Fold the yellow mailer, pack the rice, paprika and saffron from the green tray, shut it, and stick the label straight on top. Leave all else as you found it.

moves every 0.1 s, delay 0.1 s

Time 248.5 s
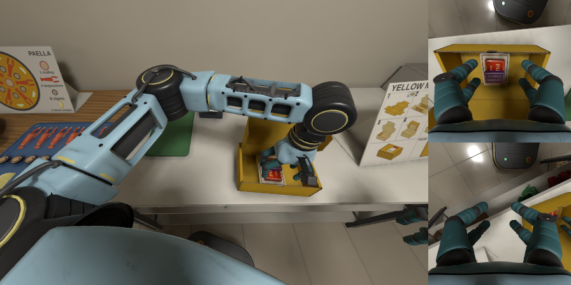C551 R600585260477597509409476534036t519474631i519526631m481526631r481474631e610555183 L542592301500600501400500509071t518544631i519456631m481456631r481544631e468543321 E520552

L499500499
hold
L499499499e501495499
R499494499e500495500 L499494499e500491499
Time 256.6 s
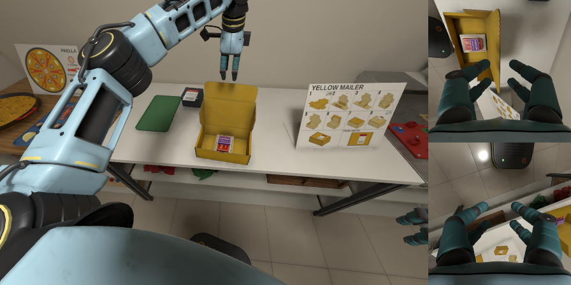C551 R600585260477597509409476534036t519474631i519526631m481526631r481474631e610555182 L509558378504598520518479596030t518523631i519477631m481477631r481523631e448530324 E520552

L499513503t500494498i500509498m500508498r500492498
L499518505t500498500i500502500m500502500r500498500
L498519505t500494498i500509497m500509497r500491497e499506502
L498519503t500499501i500500501m500501501r500499501
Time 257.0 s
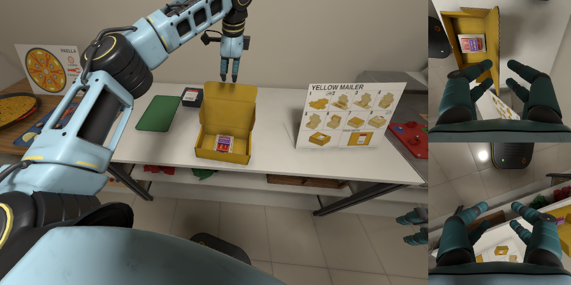C551 R600585260477597508409476534036t519474631i519526631m481526631r481474631e610555182 L509562379504598520518479596021t518519630i519482630m481481630r481519630e448532325 E520552

L499518501t500497499i500506499m500506499r500495499
L499517499t500502501i500497502m500497502r500503502
L499516499t500500501i500498501m500498501r500502501
L498512499
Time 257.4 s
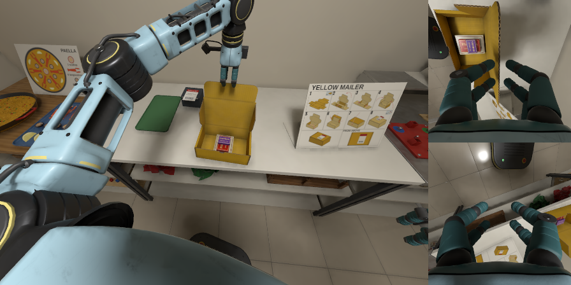C552 R600585260477597509409476534036t519474631i519526631m481526631r481474631e610555182 L509569380504598521518479596017t518518630i519484631m481484630r481516630e446535325 E520552

hold
hold
Lt500494500i500505500m500505500r500496500
hold
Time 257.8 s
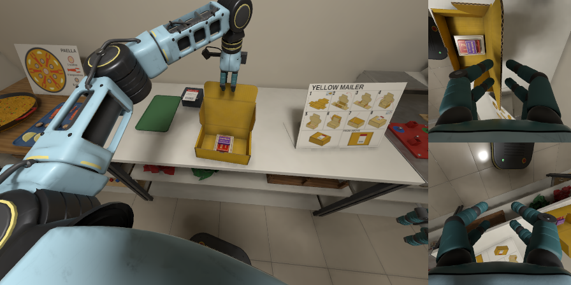C552 R600585260477597508409476534036t519474631i519526631m481526631r481474631e610555182 L509571380504598521518479596019t518518631i519482631m481483631r481518631e446536326 E520552

Lt500494499i500505500m500505500r500496500
Lt500494499i500505500m500505500r500496500
Lt500494500i500505500m500505500r500496500
Li500505500m500505500r500496500
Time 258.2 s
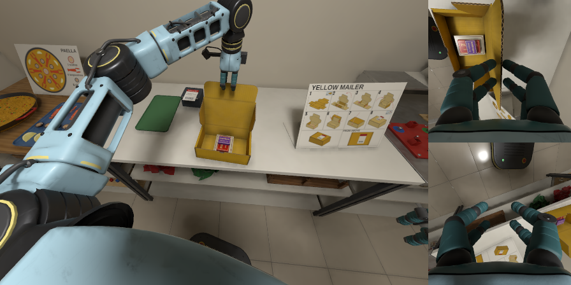C552 R600585260477597508409476534036t519474631i519526631m481526631r481474631e610555182 L509571380504598521518479596007t518511631i519487631m481488631r481514631e446536326 E520552

Lt500496500i500505500m500505500r500496500
Lt501500500i500501500m500500499r500496501
Lm500499499r500496500
Lt500500499r500495500
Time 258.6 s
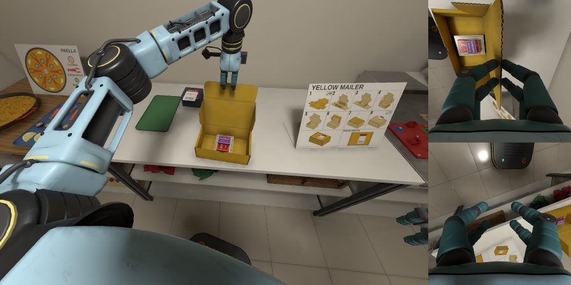C551 R600585260477597508409476534036t519474631i519526631m481526631r481474631e610555182 L509571380504598521518479596001t518508632i519491632m481491632r481509631e446536326 E520552

Lt500495498i500507497m500507498r500496498
Lt500490496i500515494m500514495r500489494
Lt500486494i500521490m500520491r500483490
Li500521490m500520491r500482490
Lt500487493
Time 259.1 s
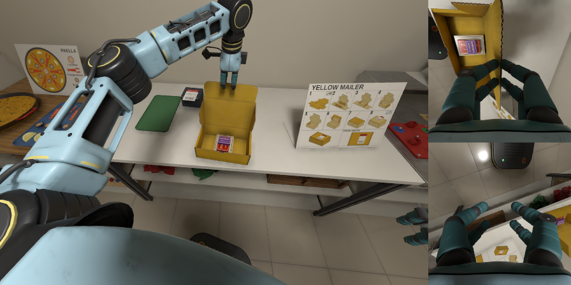C552 R600585260477597508409476534036t519474631i519526631m481526631r481474631e610555182 L509571380504598520518479596000t519506631i519492631m481493631r481507631e446536326 E520552

Li500519490m500518491
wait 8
L498499499
hold
hold
L496500490508500499500
L494502479516500497500
L492503470522500496500
